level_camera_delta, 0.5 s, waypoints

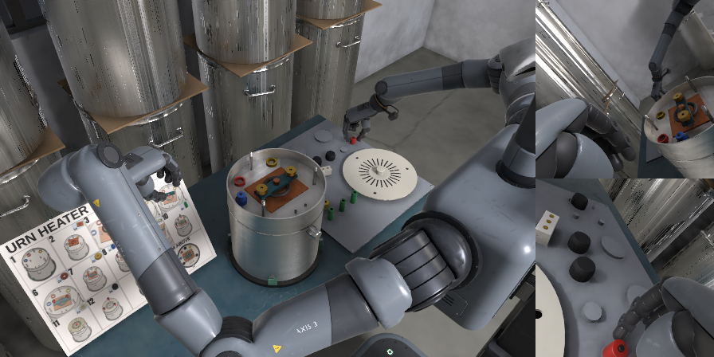R 296 964 1173, 0 100 0, -99 0 15, 9, tips 17 28 123, 25 64 125, 6 43 74, -13 40 67. L -196 619 598, 18 94 30, -49 35 -80, 20, tips 17 -29 123, 25 -65 125, 6 -65 124, -14 -66 121. Base. Camera 991, 0 70 71, 100 0 0

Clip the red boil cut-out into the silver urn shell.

R501500501500500500491t501513497i499485495m500500497r500500497 L500500499500500500501t500501500i500500500m500500500r500500500 B500500500
